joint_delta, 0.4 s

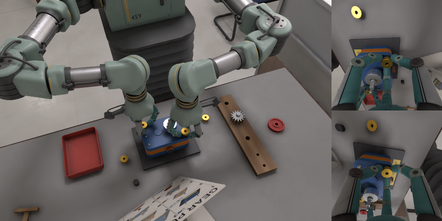R joints 92 34 -100 120 -123 98 77, 416 -125 93, 1 1 -100, -93 36 0, 23, tips 0 -20 145, 17 10 145, -16 10 145. L joints 84 12 -88 93 -132 111 72, 484 -4 92, 0 0 -100, 88 47 0, 25, tips 0 19 146, 18 -10 146, -18 -10 146. Torso joints 321. Base. Camera 864 -162 763, -57 15 -80, 31 95 -5

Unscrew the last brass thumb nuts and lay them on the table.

R532494456502529451201482t500508497i489494495m511494495 L464496550497432566782481t500492496i488506494m513508494 T502 B500500500
